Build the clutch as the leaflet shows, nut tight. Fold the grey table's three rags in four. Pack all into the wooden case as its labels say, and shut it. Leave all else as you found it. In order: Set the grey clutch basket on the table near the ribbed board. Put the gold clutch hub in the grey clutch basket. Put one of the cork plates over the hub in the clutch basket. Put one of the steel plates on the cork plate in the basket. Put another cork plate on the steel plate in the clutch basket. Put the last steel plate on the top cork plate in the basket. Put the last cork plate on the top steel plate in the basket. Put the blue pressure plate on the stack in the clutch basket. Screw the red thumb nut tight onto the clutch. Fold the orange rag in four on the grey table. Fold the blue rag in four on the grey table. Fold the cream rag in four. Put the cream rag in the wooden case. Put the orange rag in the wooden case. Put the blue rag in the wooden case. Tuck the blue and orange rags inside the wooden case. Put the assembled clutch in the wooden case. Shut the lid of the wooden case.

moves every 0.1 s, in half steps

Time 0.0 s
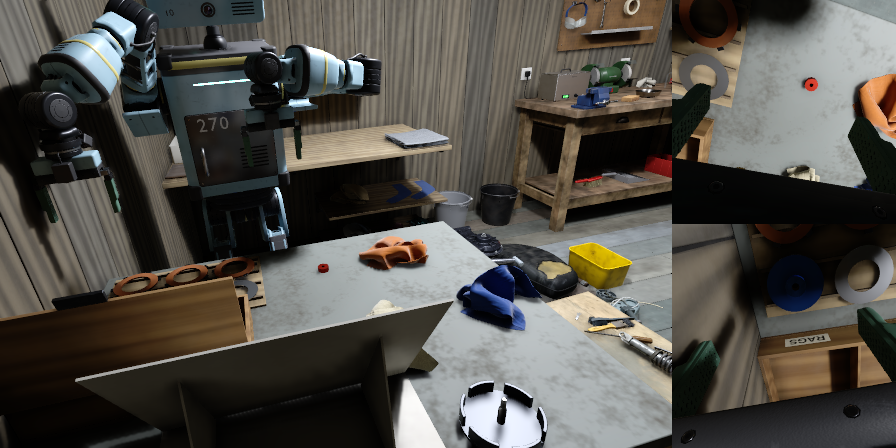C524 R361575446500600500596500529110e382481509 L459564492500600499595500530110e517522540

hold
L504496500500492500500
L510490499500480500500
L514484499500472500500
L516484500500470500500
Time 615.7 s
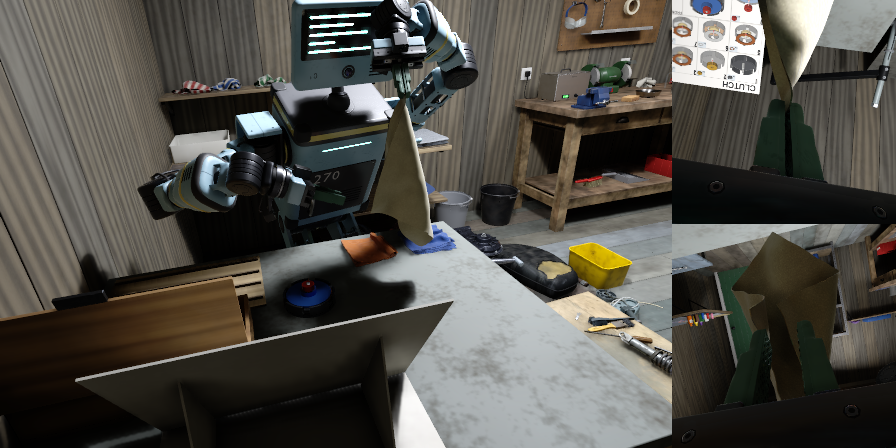C524 R497580459588541524474500596022e386579485 L535525465504571429600500506002e584521550

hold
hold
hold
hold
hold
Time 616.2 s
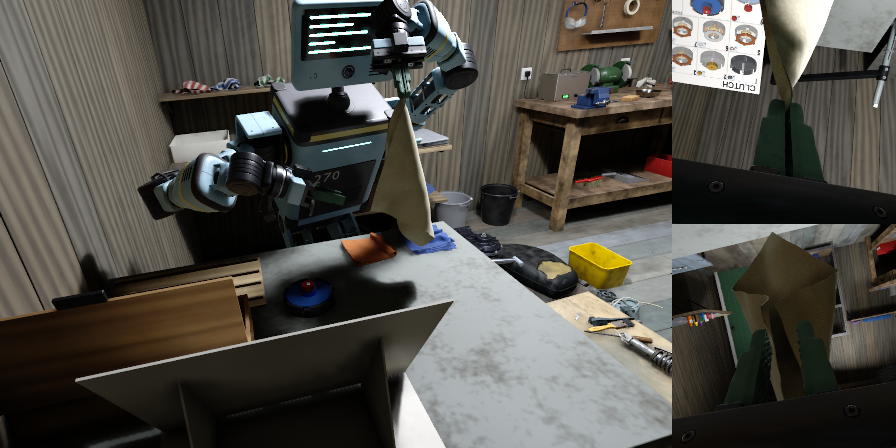C524 R497580459588541524474500596022e386579485 L535525465504571429600500506002e584521550

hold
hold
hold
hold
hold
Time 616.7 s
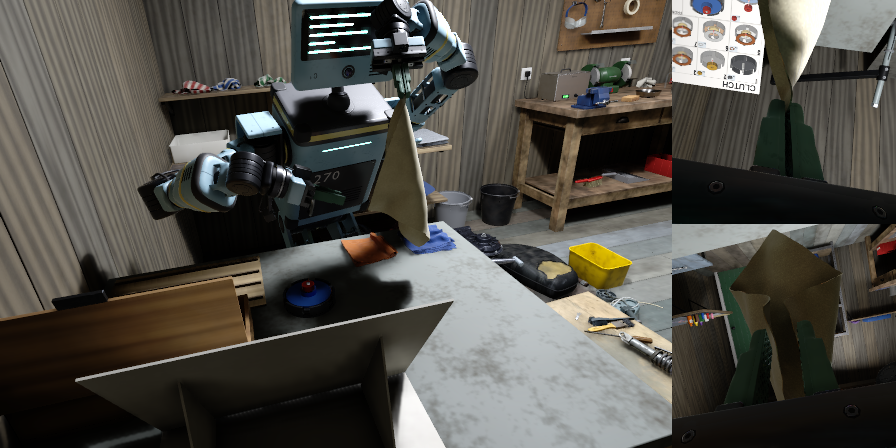C524 R497580459588541524474500596022e386579485 L535525465504571429600500506002e584521550

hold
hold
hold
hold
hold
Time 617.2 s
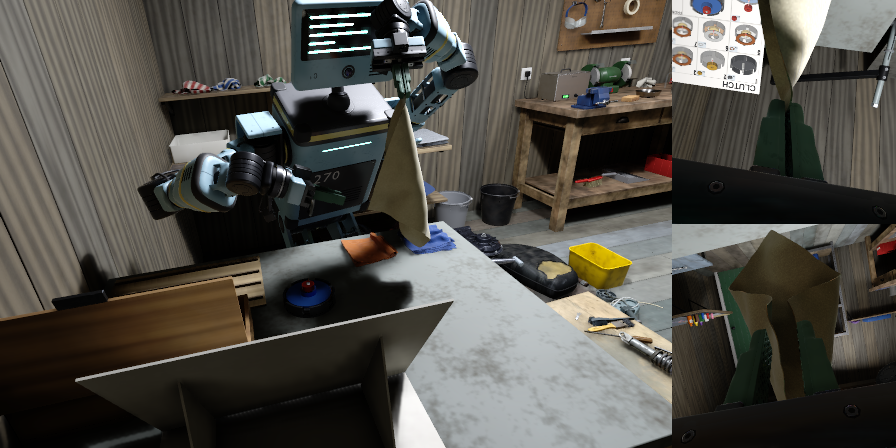C524 R497580459588541524474500596022e386579485 L535525465504571429600500506002e584521550

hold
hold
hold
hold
R509504491501494498500
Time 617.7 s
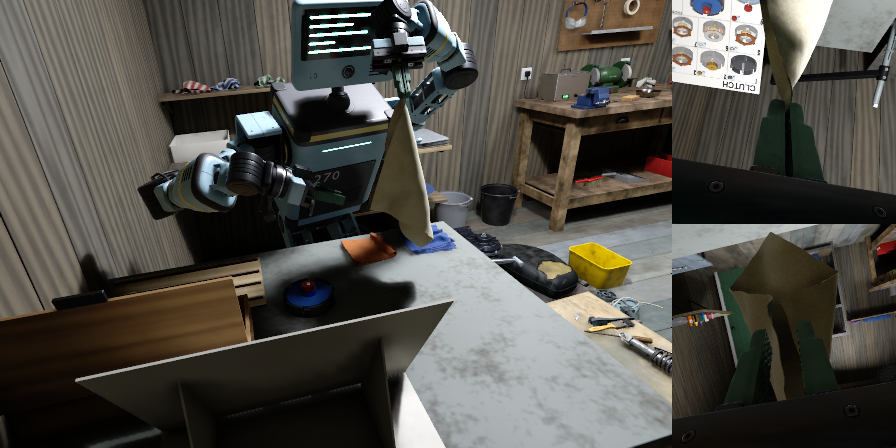C524 R497580459588541524474500596022e386579485 L535525465504571429600500506002e584521550

R521508482502490496500
R526510478503488495500
R525510479501486494500e537510479
R523510478501486494500
R522508480503490495500
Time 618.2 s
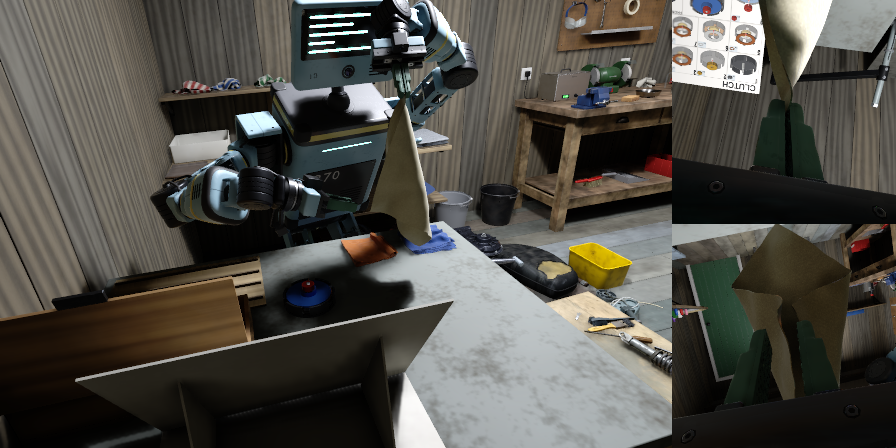C524 R504582454586535536462500592022e396583479 L535525465504571429600500506002e584520550

R514506487502494496500
R505502496
hold
hold
hold
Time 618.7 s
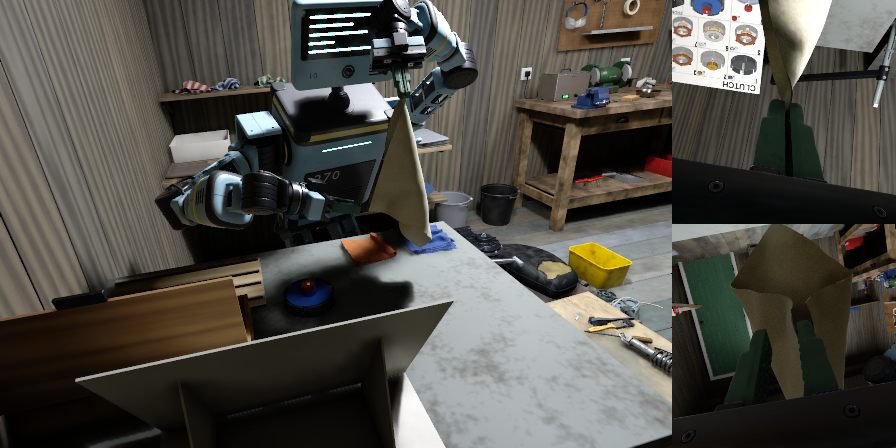C524 R505583453586534537460500592022e399584478 L535525465504571429600500506002e584520550

hold
hold
hold
hold
hold
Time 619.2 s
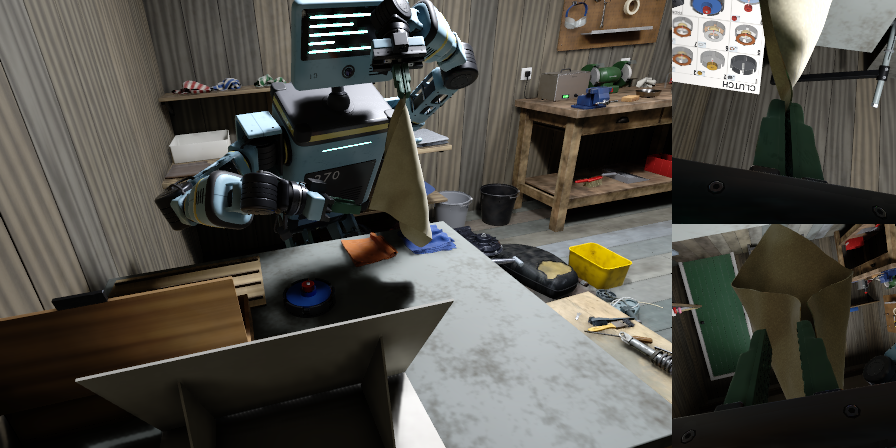C524 R505583453586534537460500592022e399584478 L535525465504571429600500506002e584520550

hold
hold
hold
hold
hold
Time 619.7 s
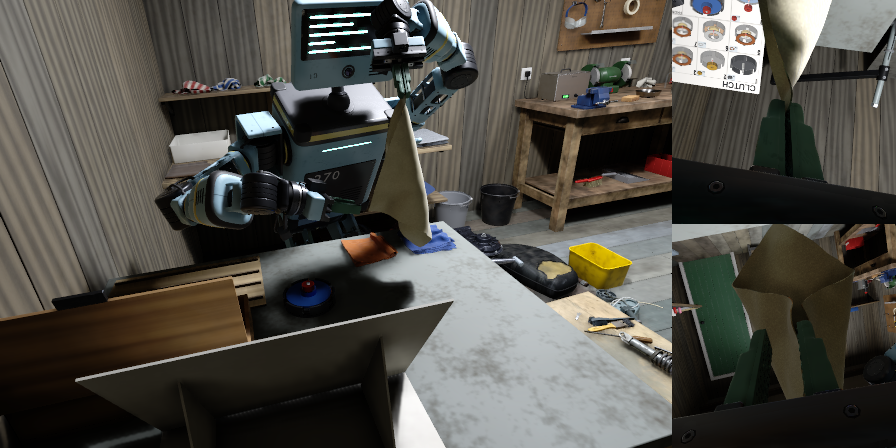C524 R505583453586534537460500592022e399584478 L535525465504571429600500506002e584520550

hold
hold
hold
R502500501500500500503
R510502510501496498500
R520504522501492498500
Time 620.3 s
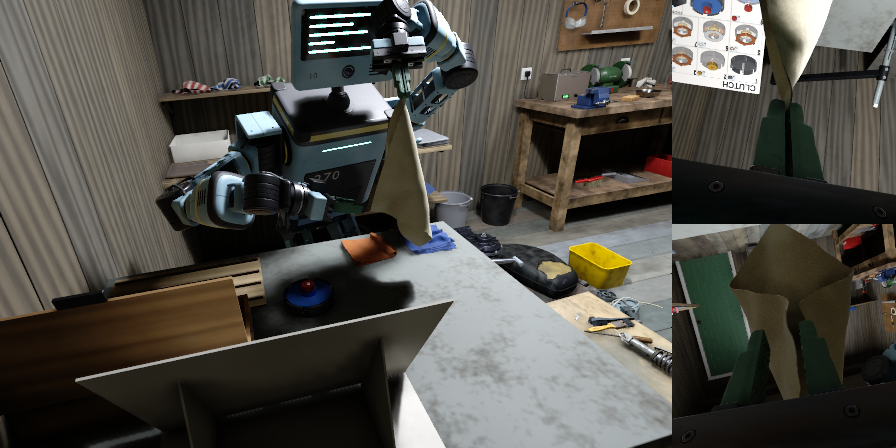C524 R506583454586534539458500591025e400584477 L535525465504571429600500506002e584520550

R523506529501490498500
R523504529502492496500
R521504528502492496500
R520504527501492498500
R514502517501494498500
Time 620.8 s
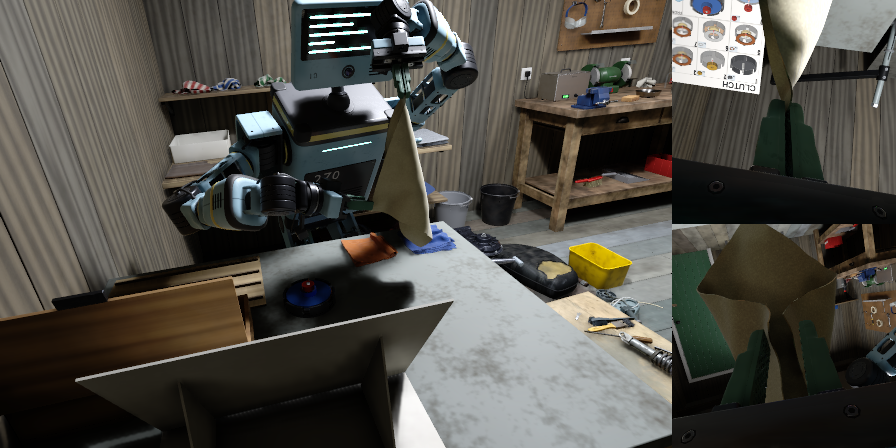C524 R512584461583531546452500588025e404586476 L535525465504571429600500506002e584520550

hold
R500500500
hold
hold
hold
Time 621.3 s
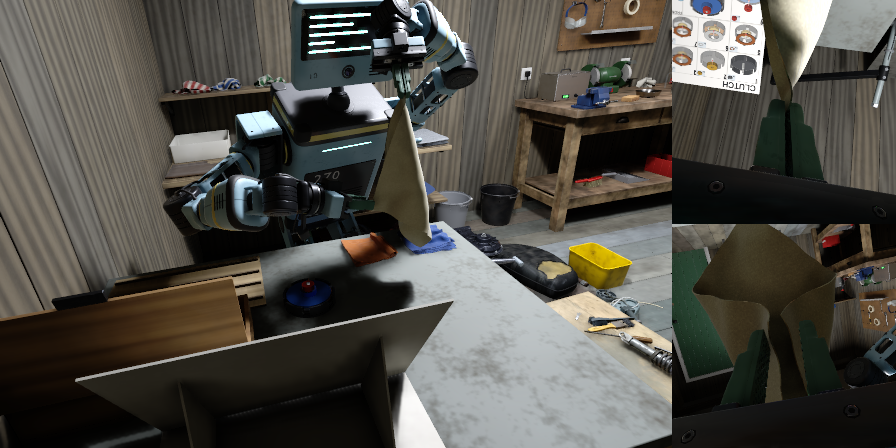C524 R513584461583531546451500587025e404587476 L535525465504571429600500506002e584520550

hold
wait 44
R491498500502506501500
R484496500502512501500
R487494507499516502500
R497496514500518500500
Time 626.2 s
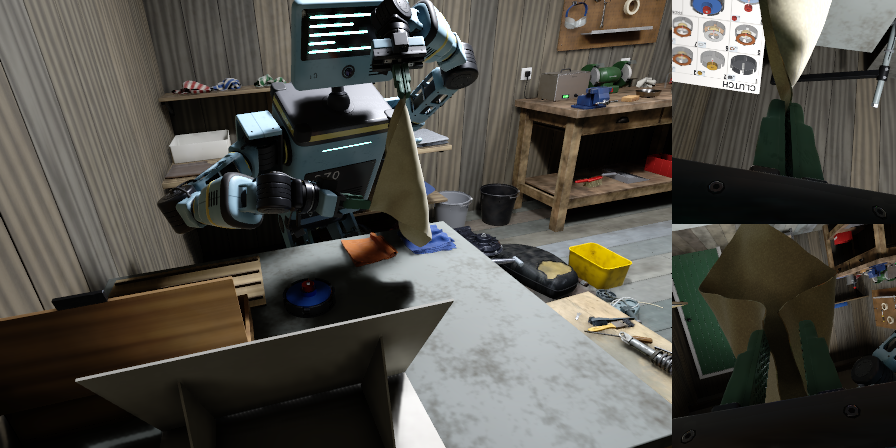C524 R511584461585531542456499590025e399586478 L535526465504571429600500506002e584520550

R502498517500518500500
R504500518500516500500
R513502514500510500500
R524506511
R530508507
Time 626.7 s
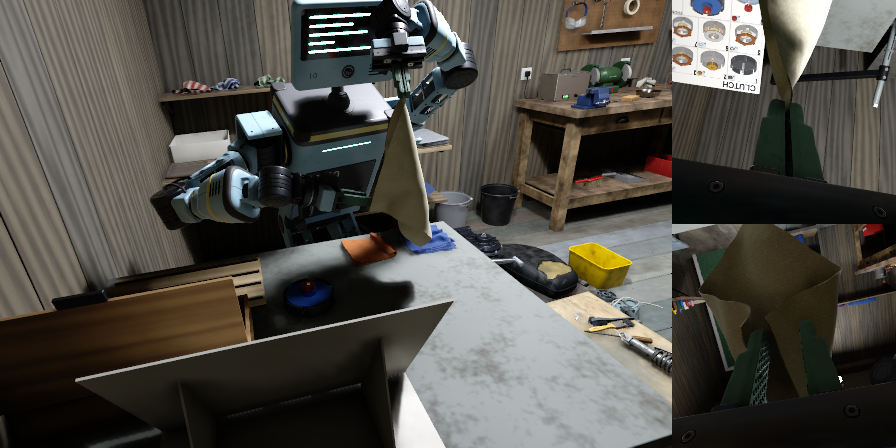C524 R512584466590531530468499595025e396585480 L535525465504571429600500506002e584520550

R530510507
R526510507
R524508506
R524508506
R526508507
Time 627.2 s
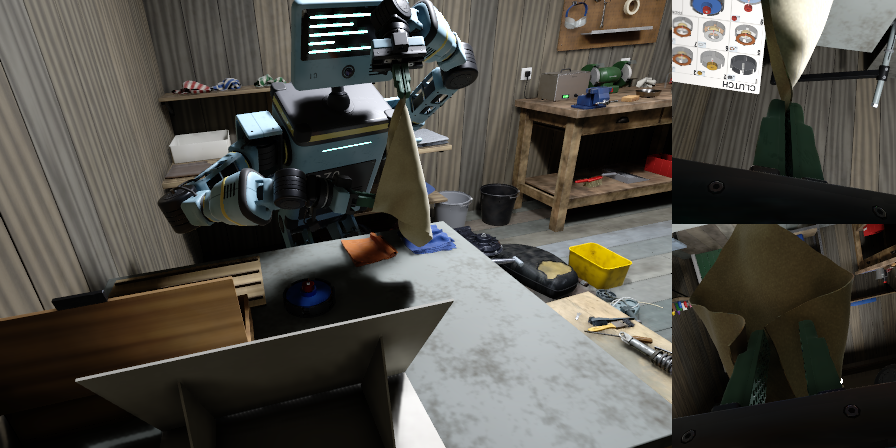C524 R521586468590531530468499595025e401586477 L535525465504571429600500506002e584520550

R527508505
R523508504
R514504503
hold
hold
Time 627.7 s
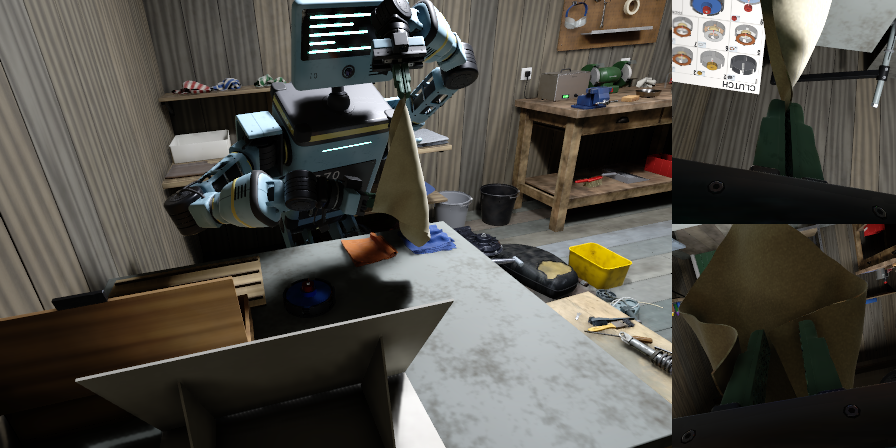C524 R525588469590531530468499595025e405587476 L535525465504571429600500506002e584520550

hold
hold
hold
hold
hold
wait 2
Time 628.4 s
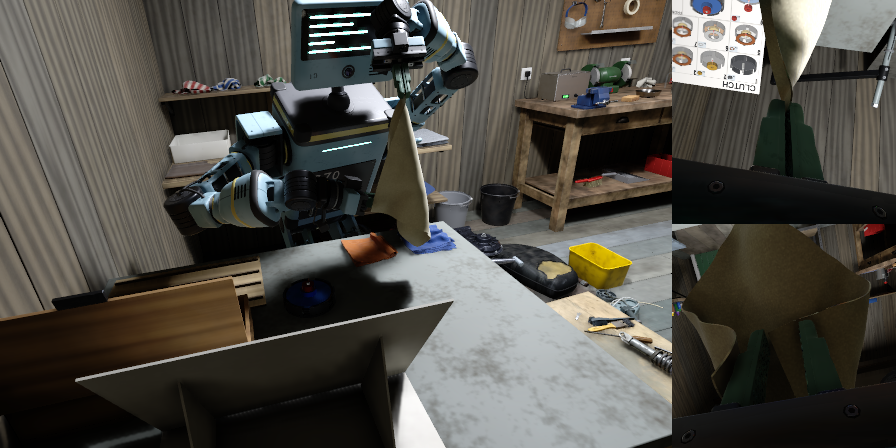C524 R525588469590531530468499595025e405587476 L535526465504571429600500506002e584520550

R497502501500488500517
R495500502498476499500
R495500504498470499500
R494500503500470500500
R494498503500470500500
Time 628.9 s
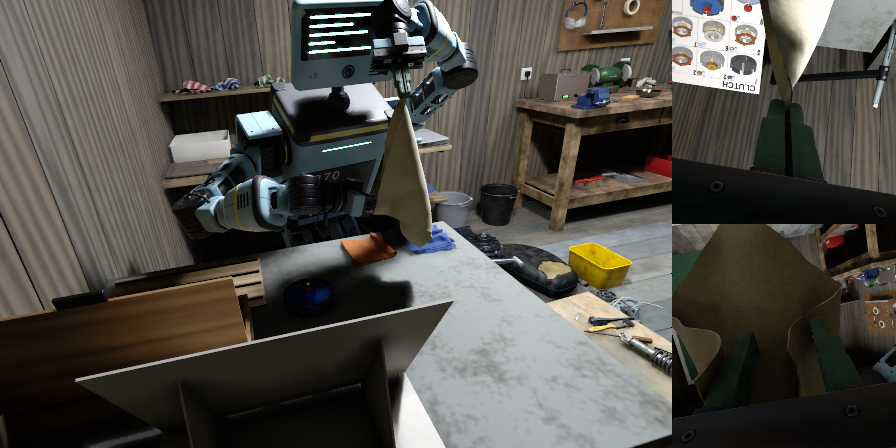C524 R524588469582531547450500587042e411589474 L535526465504571429600500506002e584520550

R495498504500472500500
R502504508500484500500
R511508513
R515508515
R516508513500500500500
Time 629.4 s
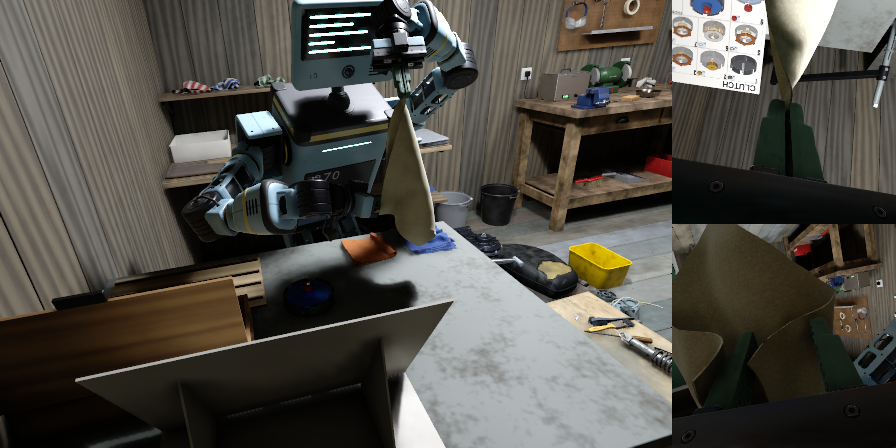C524 R525589472576531557440500580042e417590473 L535525465504571429600500506002e584520550

R511506508
hold
hold
hold
hold
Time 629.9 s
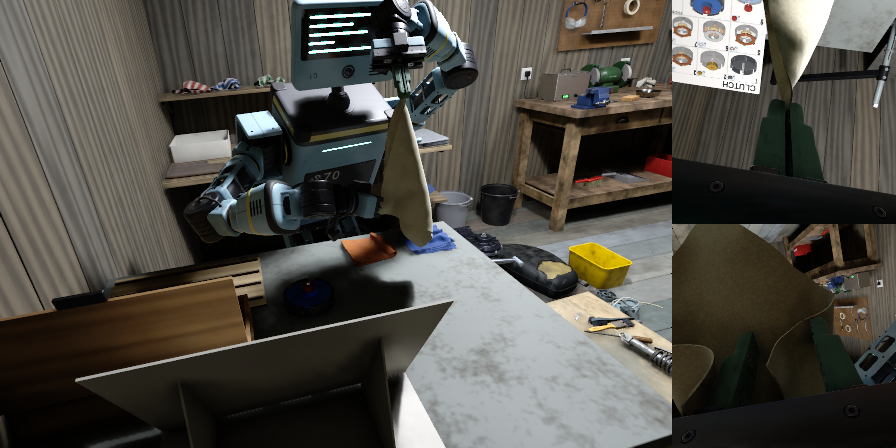C524 R527589473576531558440500580042e417590472 L535525465504571429600500506002e584520550

hold
hold
hold
hold
hold
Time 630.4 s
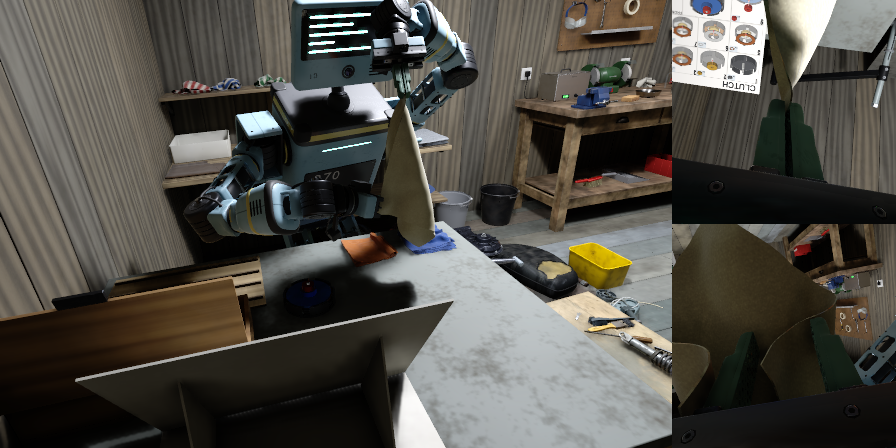C524 R527589473576531557440500580042e417590472 L535525465504571429600500506002e584520550

hold
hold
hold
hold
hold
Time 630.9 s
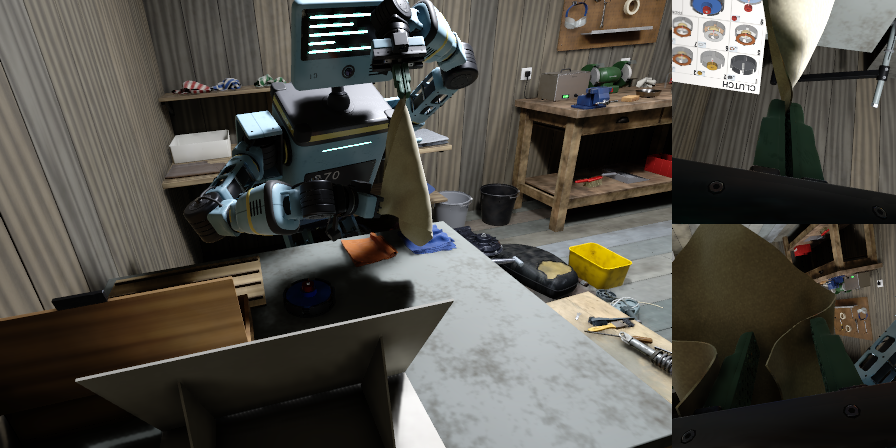C524 R527589473576531557440500580042e417590472 L535525465504571429600500506002e584520550

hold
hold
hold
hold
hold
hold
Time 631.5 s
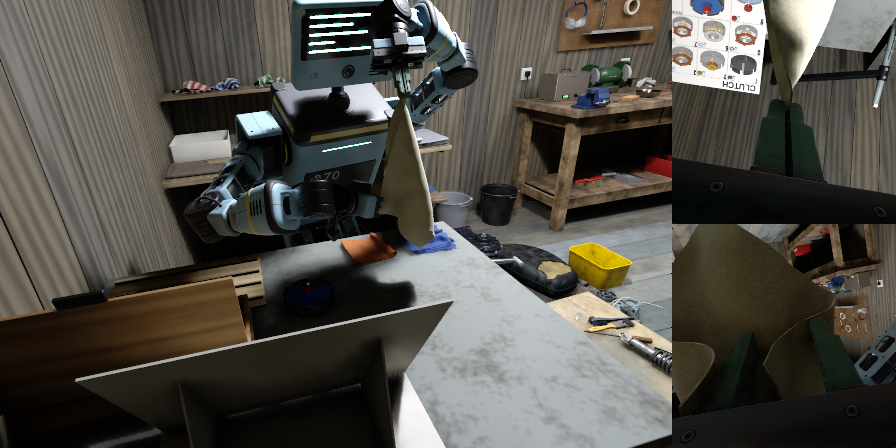C524 R527589473576531557440500580042e417590472 L535525465504571429600500506002e584520550

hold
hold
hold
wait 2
R492496489500500500490
R485494481
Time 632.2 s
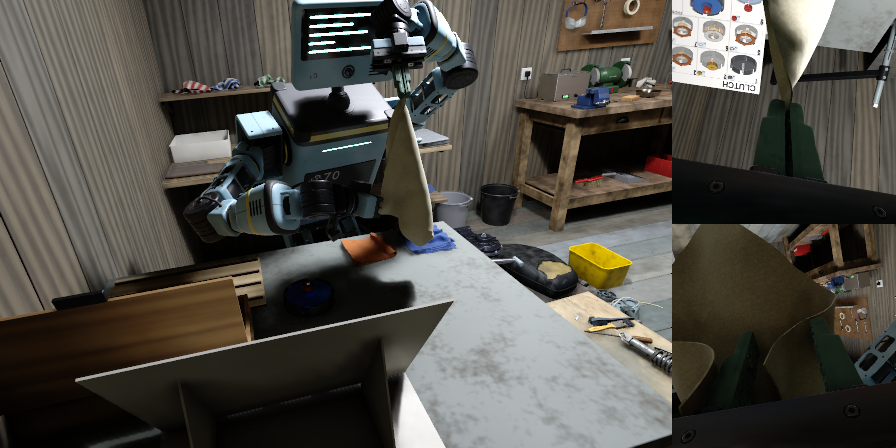C524 R526589472576531558439500580038e417590472 L535525465504571429600500506002e584520550

R483492477500500500495
R484494480500500500484
R492496486
R498500492
hold
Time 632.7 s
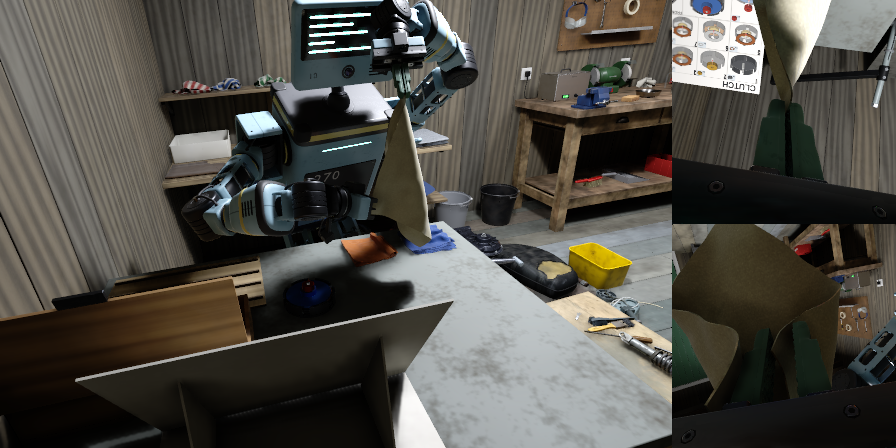C524 R523588468576531557440500580016e416589472 L535525465504571429600500506002e584520550

hold
R502500501
hold
hold
hold
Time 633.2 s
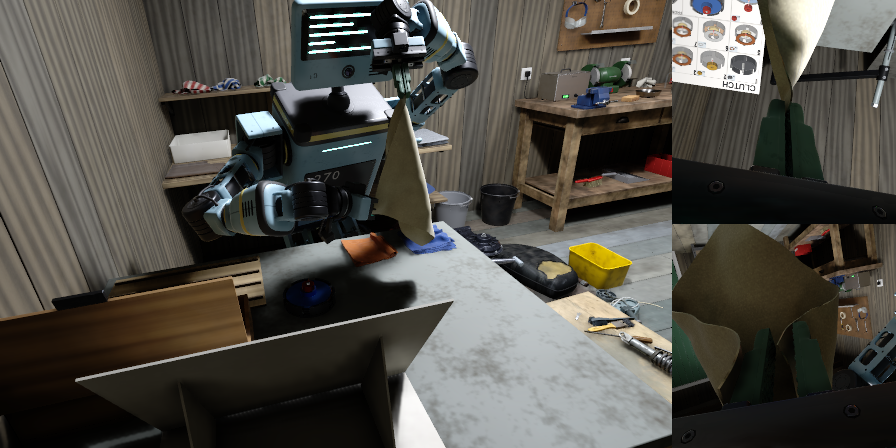C524 R523588468576531557440500580016e417589472 L535525465504571429600500506002e584520550

hold
hold
hold
hold
hold
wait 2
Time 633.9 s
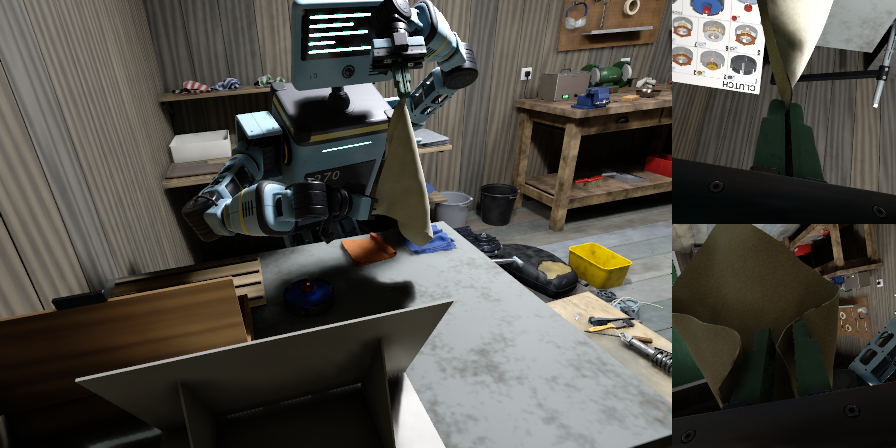C524 R523588468576531557440500580016e417589472 L535525465504571429600500506002e584520550

hold
hold
hold
R500500500500500500493
hold
hold
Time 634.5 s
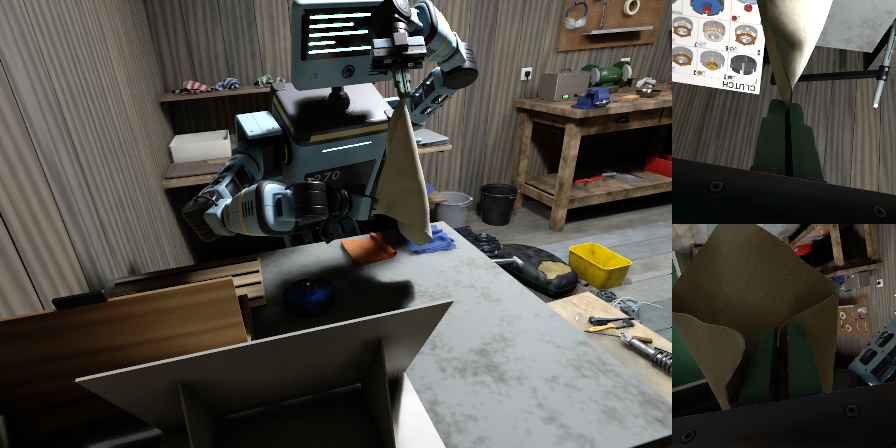C524 R523588468576531557440500580008e417589472 L535525465504571429600500506002e584520550

hold
R500500500500500500492
hold
hold
hold
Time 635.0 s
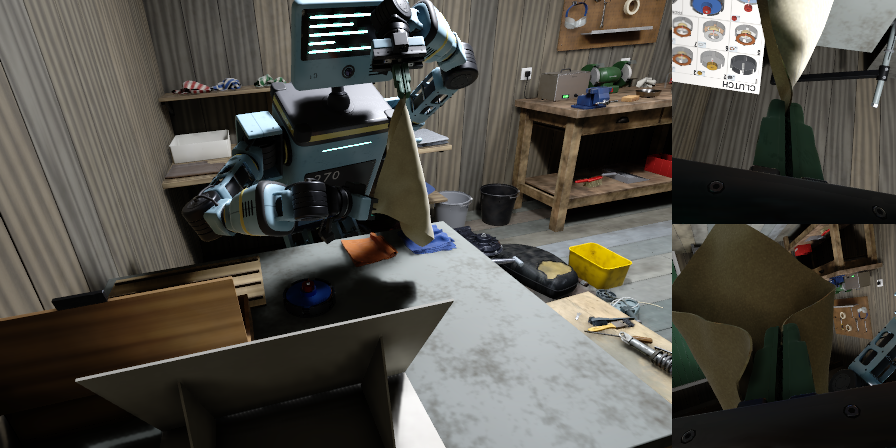C524 R523588468576531557440500580002e417589472 L535525465504571429600500506002e584520550

hold
hold
hold
hold
hold
hold
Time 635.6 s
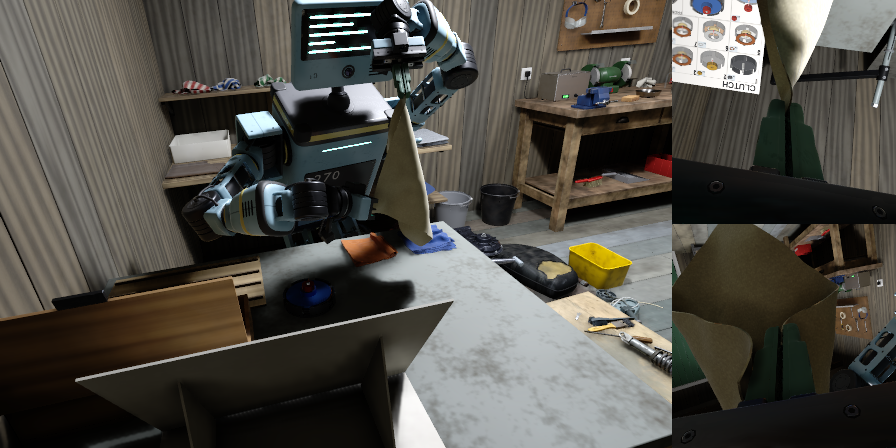C524 R523588468576531557440500580002e417589472 L535525465504571429600500506002e584520550

hold
R494496499495502504500 L505504503502492505500
R489492499491504509500 L512510507503484511500
R488490498489506512500 L516512509504480514500
R489492499489506512500 L516512509505480512500
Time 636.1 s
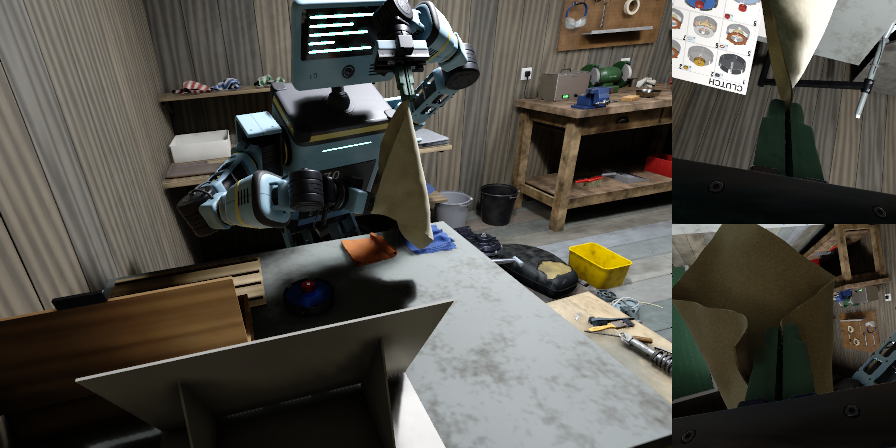C524 R521586467575539553442501582002e414586472 L537527467506573431598508517002e585521550

R489490499490506510500 L516512509505480512500
R488490498490508510500 L514512508502480513500
R488490498489508512500 L514512508502478513500
R488490498487506511500 L516512509504478514500
R488492498487506511500 L516512509504480514500
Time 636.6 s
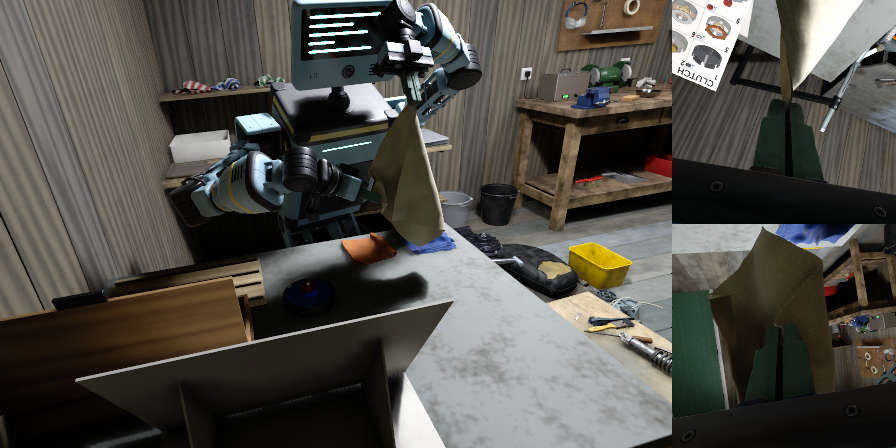C524 R518584467574552543447505585002e411579472 L541531469510576435592518536002e587521551

R488492498489506512500 L514512508504480514500
R488490498490506510500 L516514509505480512500
R486488497490506510500 L516514509505480512500
R486488497489506512500 L516514509502480513500
R486488497489506512500 L518514510502480513500
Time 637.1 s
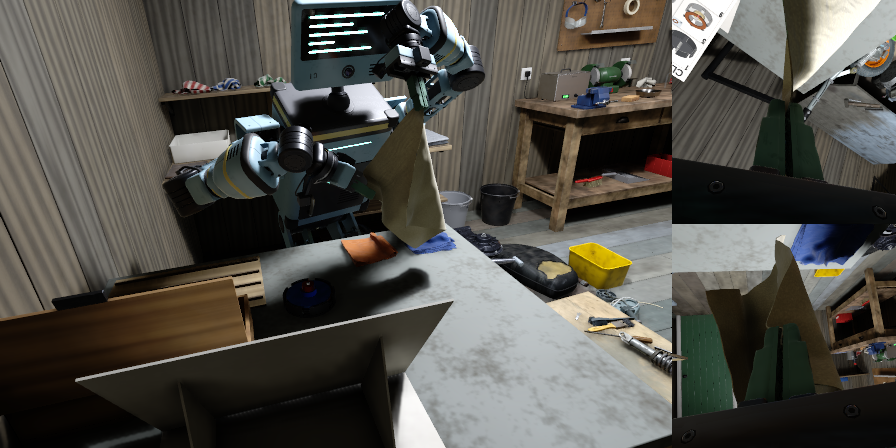C524 R514581466569564534451508587002e409573472 L545534471512579440581527552002e590522551

R486490497489508512500 L518514510504480514500
R485488499490508510500 L518514510504480514500
R485488499490506510500 L516514509504480514500
R486488497489506512500 L516514509504480514500
R486488497487506511500 L518514510504478514500
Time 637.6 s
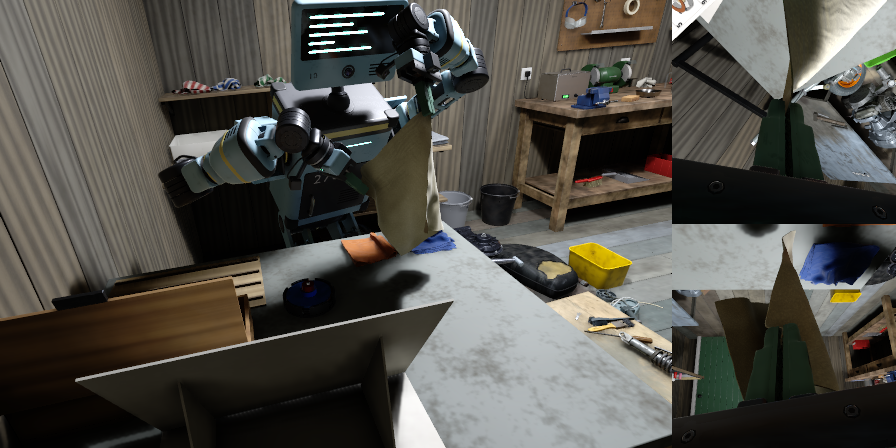C524 R510578465564574523455511589002e407568473 L550538474513583445566535567002e593524552

R486488497487506511500 L518514510504478514500
R488486498490508510500 L514516508502480513500
R491484500490508510500 L512518507503480511500
R492484498489506512500 L511520508505480512500
R492484498489506512500 L510518508504480514500
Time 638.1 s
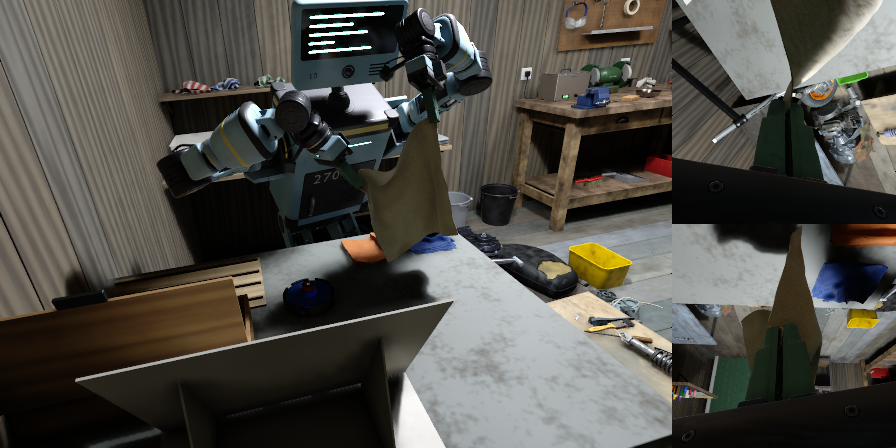C524 R507574465557582511459516590002e408562473 L553543476513586450547539579002e596526553

R491482500489506512500 L512520507504480514500
R493482501490506510500 L511520508504480514500
R492484498490506510500 L510520508504480514500
R492484498489506512500 L510518508502480513500
R491482500487506511500 L510518508502480513500
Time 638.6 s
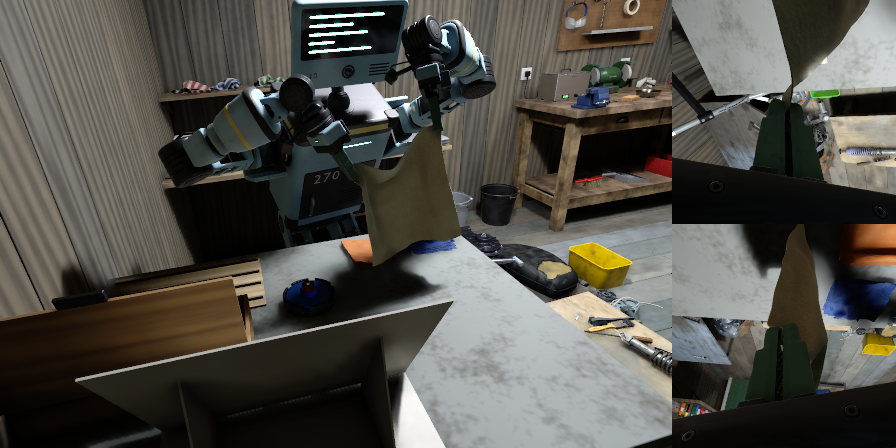C524 R505569464548588500462521590002e410556473 L556548478511589455527541587002e599529554

R493482501488506509500 L510518508504480514500
R496486500490504510500 L508518511503478511500
R499488497490500510500 L505516512501476510500
R500488496491498509500 L504514514501476510500
R500488496489498508500 L503514515504476509500
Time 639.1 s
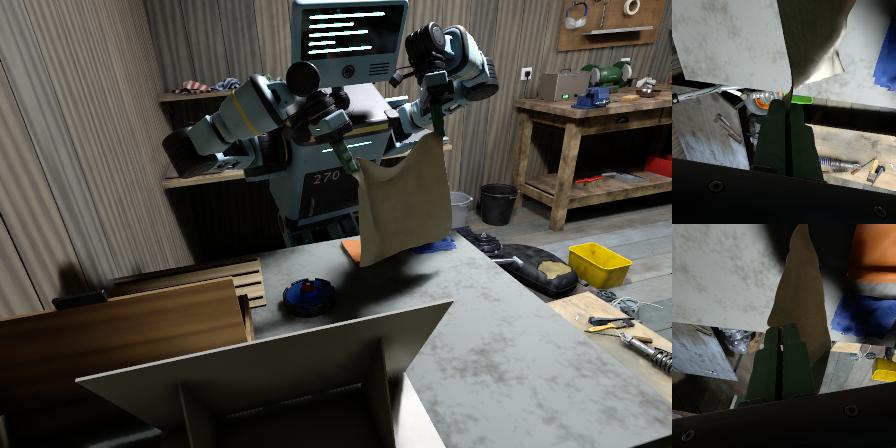C524 R504566464541591491462526589002e414550473 L558552480510590458506541591002e601531555

R499488497489500508500 L503512515504476509500
R501488498491500509500 L503512515501476510500
R502488496491498509500 L505514516501476510500
R502488496491498509500 L506514515503474511500
R501488498489498508500 L504514514504474509500
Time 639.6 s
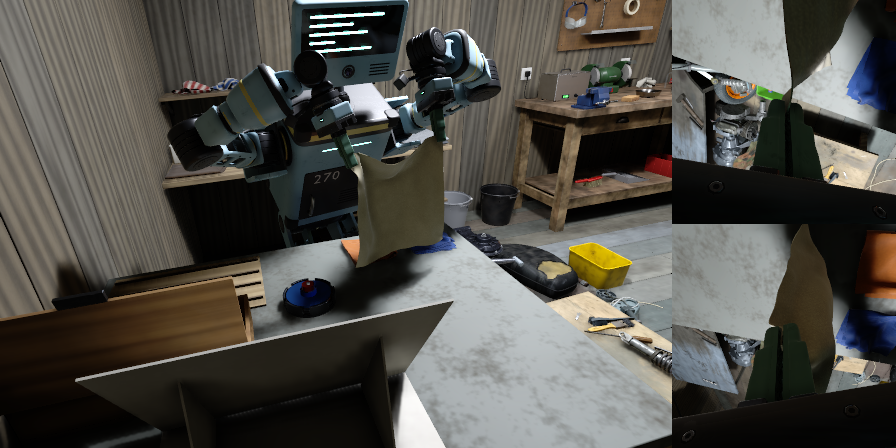C524 R505562463533593483458531585002e417546474 L559556485511593464479538590002e603532556

R499488497488498509500 L501514514504476509500e505498507
R500488496489498508500 L503514515501476510500
R502488496491498509500 L503512515501478510500
R501492498 L502508508502486505500
hold
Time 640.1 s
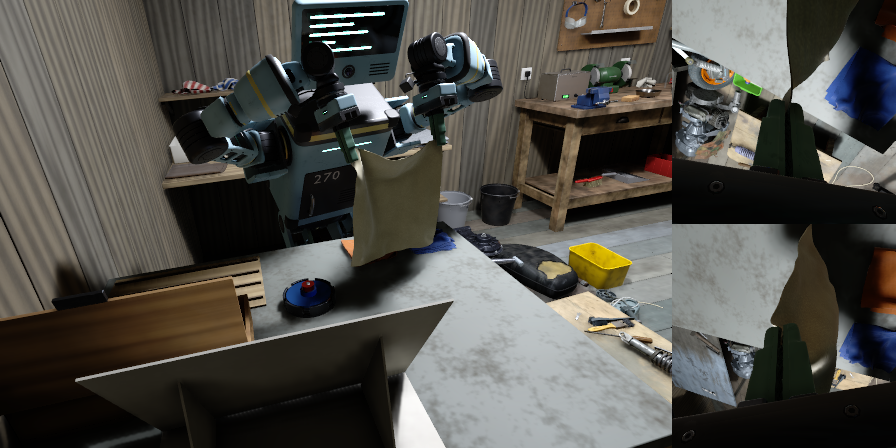C524 R505560463527593476455534582002e421542474 L560559488510594467461534586002e605532558

hold
hold
hold
hold
hold
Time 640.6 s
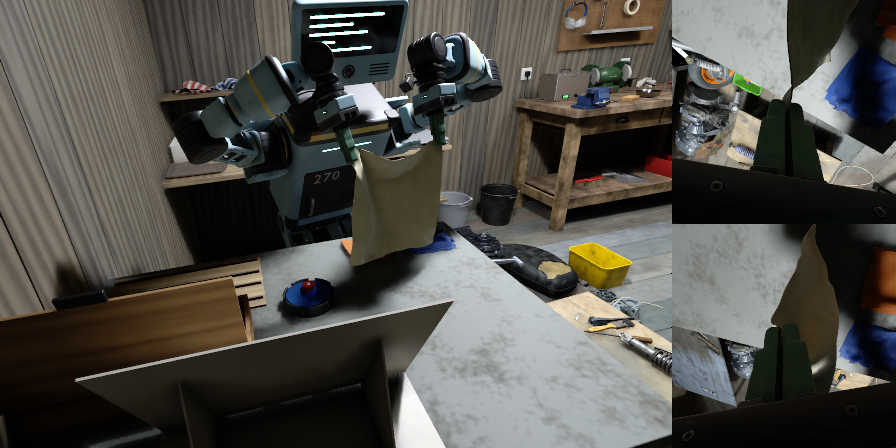C524 R505560463527593477455534582002e421542474 L560559488511594467462534586002e605532557

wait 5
R498500499
R495500497e491494504
R491500495
R489498494
R489500494
